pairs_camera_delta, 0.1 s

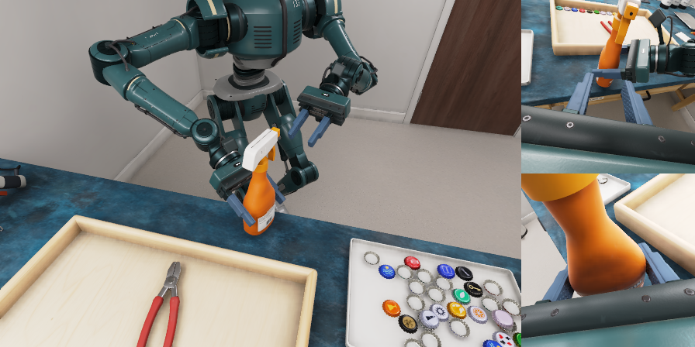R 9 74 622, 62 76 -18, -71 45 -54, 80. L 92 -82 653, -55 79 -28, -80 -40 45, 40. Camera 643, 0 -76 -64

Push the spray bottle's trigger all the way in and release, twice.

R: position x=+1 y=+5 z=+4 rotation rx=+0.0 ry=+0.1 rz=+0.0 grip=-10 | L: position x=-14 y=+14 z=-8 rotation rx=+0.6 ry=+0.3 rz=-1.1
